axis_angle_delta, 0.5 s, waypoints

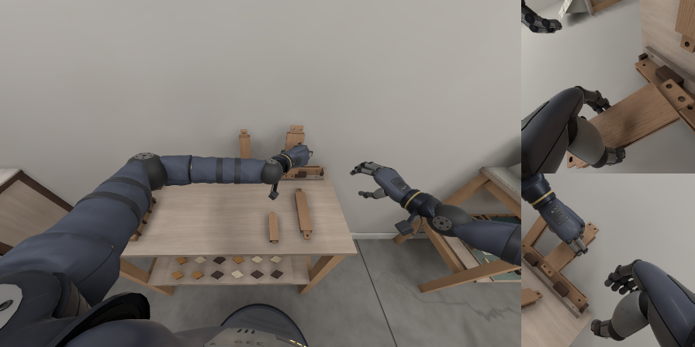R 562 -225 170, 51 39 -76, 60 47 65, 57, tips 15 11 125, 21 83 126, 4 83 125, -12 84 122, -28 86 109. L 666 1 178, 92 21 -32, -21 98 3, 58, tips 15 -10 125, 23 -83 125, 6 -83 125, -10 -43 56, -22 -42 51. Base. Head 12 47. Camera 128 17 617, 67 14 -73, 21 -98 0

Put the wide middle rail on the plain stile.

right position: 0.0 0.0 0.0; gripper: 5.8; thumb: 0.0 0.0 0.0; index: 0.0 0.0 0.0; middle: 0.0 0.1 0.0; ring: 0.0 0.0 0.0; little: 0.0 0.0 0.0
left position: 2.8 3.0 1.0; rotation: 0.24 -0.97 0.00 13.3; gripper: 4.4; thumb: 0.1 -1.8 -0.2; index: -0.1 0.8 -0.1; middle: 0.0 0.9 -0.2; ring: 0.0 0.0 0.0; little: 0.0 0.0 0.0
base: 0.0 0.0 0.0
head: 0.1 0.0
